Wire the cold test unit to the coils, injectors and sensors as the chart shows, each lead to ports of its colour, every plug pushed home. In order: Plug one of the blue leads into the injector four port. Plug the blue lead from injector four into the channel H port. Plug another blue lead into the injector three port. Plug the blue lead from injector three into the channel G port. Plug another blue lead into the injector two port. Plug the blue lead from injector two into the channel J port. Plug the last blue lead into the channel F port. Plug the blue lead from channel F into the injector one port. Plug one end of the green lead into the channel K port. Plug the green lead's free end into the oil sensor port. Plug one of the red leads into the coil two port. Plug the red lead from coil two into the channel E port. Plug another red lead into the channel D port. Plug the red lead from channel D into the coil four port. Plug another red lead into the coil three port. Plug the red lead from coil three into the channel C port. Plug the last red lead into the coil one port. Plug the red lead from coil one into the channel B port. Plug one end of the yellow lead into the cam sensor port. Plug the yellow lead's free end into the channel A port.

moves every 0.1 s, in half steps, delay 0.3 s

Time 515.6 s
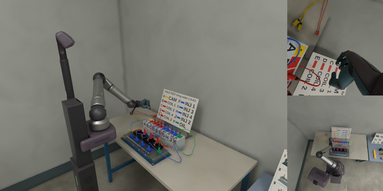C519 R511665646592540506495497600015t517525606i518568607m506543574r490540566l479539560e405580606

B532525500
B539531499
B545535499
B548538500
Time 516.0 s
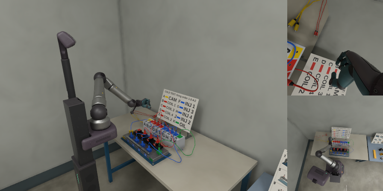C519 R513664654592540506495496600015t517525606i518568607m506543574r490540566l479539560e408580617

B550540500
B550540499
B549539499
B545536500
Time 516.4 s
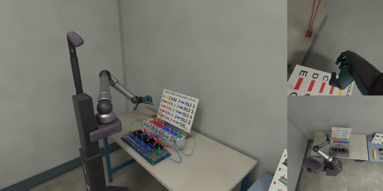C519 R519665679592540506495497600015t517525606i518568607m506543574r490540566l479539560e414580642

B540532500
B533526500
B525520500
B516513500
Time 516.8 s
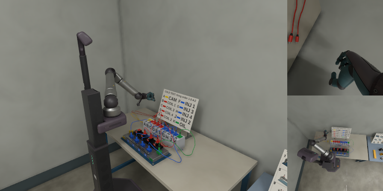C519 R526665705592540505496497600015t517525606i518568607m506543574r490540566l479539560e421580667

B507505500
hold
hold
hold
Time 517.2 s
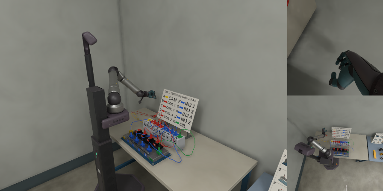C519 R529665716592540505496497600015t517525606i518568607m506543574r490540566l479539560e423579676

hold
hold
hold
hold
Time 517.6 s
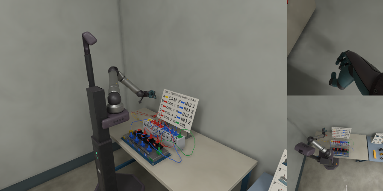C519 R529665716592540505496497600015t517525606i518568607m506543574r490540566l479539560e423580676

R498500496504502501500t499490501i498511501
R498504496510504501500t498486510i498520515
R495510493519508503500t498483514i498515514
R494516492527512503500
R492522491536516505500t499495505i500502502
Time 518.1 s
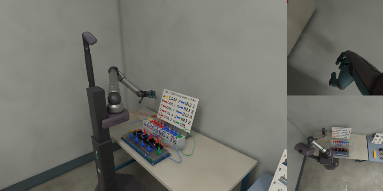C519 R529665716592540505496496600024t517520608i516574609m506543574r490540566l479539560e423580677

R490526491543518506500t498500501
R490530491547520507500t499501500
R490530491548520506500t501499500
R490532491547522507500
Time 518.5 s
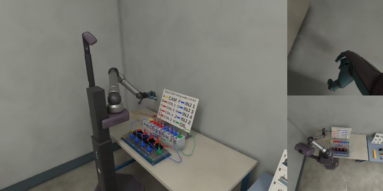C519 R528668715591541505503481598044t515506621i515587622m506543574r490540566l479539560e422585679

R491532492546524506500
R491532495546526506500
R491534498546526506500
R493536499543528506500
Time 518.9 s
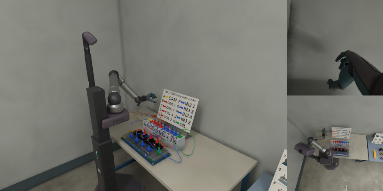C519 R526673714590543506515456589044t515506621i515588622m506543574r490540566l479539560e422593683

R494536500543530506500t499499500
R493534502542532508500
R493534502542534508500
R493534505539536508500
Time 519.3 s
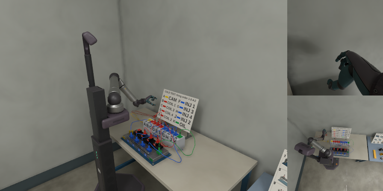C519 R525678714589545504529437572045t515506621i515588622m506543574r490540566l479539560e423599685

R493534505539536508500
R493532505539538508500
R492532503539538508500
R492532503539538508500t499500500
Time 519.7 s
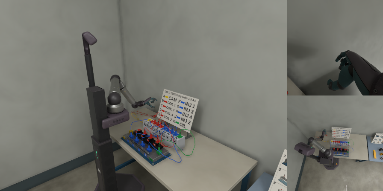C519 R524684715587548498543424549045t514505621i515588622m506543574r490540566l479539560e426604687

R493530502539538508500
R492528500540536509500
R490526499542536508500
R489524498542536508500
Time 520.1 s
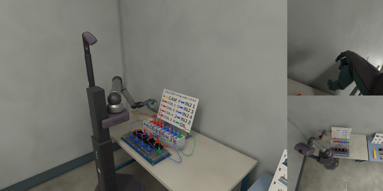C519 R523689716585553492553419526045t514505621i515588622m506543574r490540566l479539560e429607687

R489524498542538508500
R488524495542538508500
R488522495543536506500e521522503
R487520494541536505500
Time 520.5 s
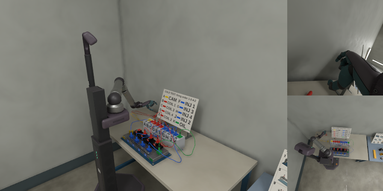C519 R521695716580559488559419492045t514505621i515588622m506543574r490540566l479539560e435611688

R485520492541536505500
R485520492540536506500
R484518491542538508500
R483518492542538508500
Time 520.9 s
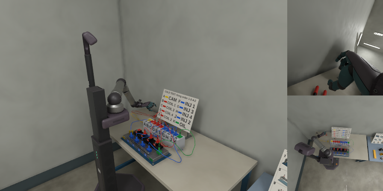C519 R519699716575565487556427462045t513505621i515588622m506543574r490540566l479539560e439613688

R483516492542538508500
R483516492540538506500
R483516492540540506500
R484516494539540508500
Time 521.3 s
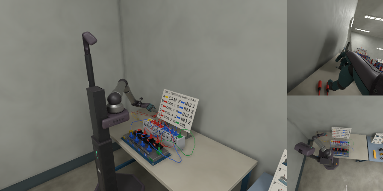C519 R516702715570570487548440436045t513505621i515588622m506543574r490540566l479539560e443614688

R484516494539542508500
R484516494537542509500
R483516495539542511500
R483516495539542511500
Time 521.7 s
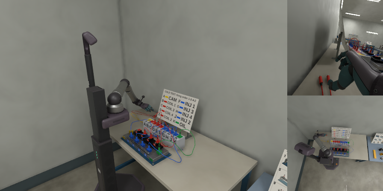C519 R514705714565575488536456418045t513505621i515588622m506543574r490540566l479539560e447614688

R486518495537542509500
R487520496536542508500e547496486
R493520496532538507500e549498484
R498522496527532506500e543504488
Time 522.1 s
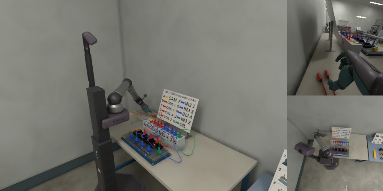C519 R511708714558581491514479403045t513505621i515588622m506543574r490540566l479539560e455612686

R505522494520524505500e539510489
R510520495e532516491
R510516495507508501500e526514491
R508510497e519512493
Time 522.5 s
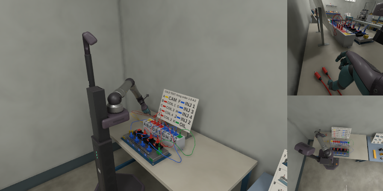C519 R510712714554584493494496400045t513505621i515588622m506543574r490540566l479539560e462612684

Re507508498
R503500497
hold
hold
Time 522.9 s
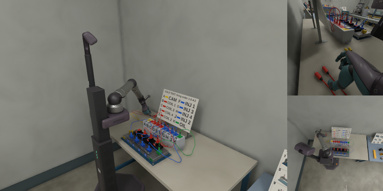C519 R511715714553585494489500401045t513505621i515588622m506543574r490540566l479539560e465614682

R508500491497500500500
R515502484494500500500
R527504473489500501500
R536508465486498501500
